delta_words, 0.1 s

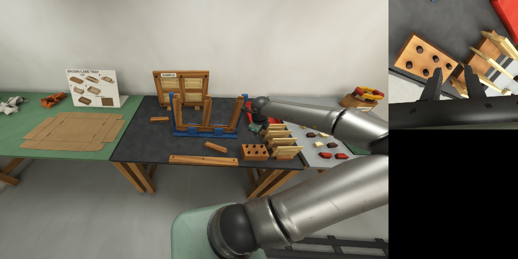R 353 533 482, 34 92 18, 66 -37 66, 34. Base. Head -9 47. Camera 705, 0 73 68, 100 0 0

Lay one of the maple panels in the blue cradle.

R right 28 down 1 near 9 tipnear 6 ccw 6 tipleft 3 B500500500
